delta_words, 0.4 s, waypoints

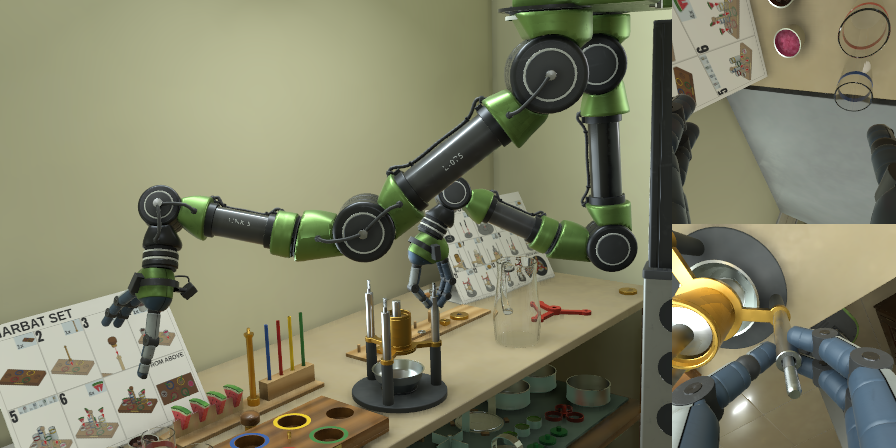R 185 537 1774, 8 100 4, 93 -8 36, 7, tips 0 -13 145, 12 11 146, -12 11 146. L -378 469 1380, -48 87 8, 51 35 -79, 126, tips 0 75 145, 12 -74 147, -12 -74 147. Base. Camera 744, -1 20 98, 100 5 0

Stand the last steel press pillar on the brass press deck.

R right 0 tipaway 0 open 15t500490500i500511500m500511500 L away 1 tipaway 0 B500500500
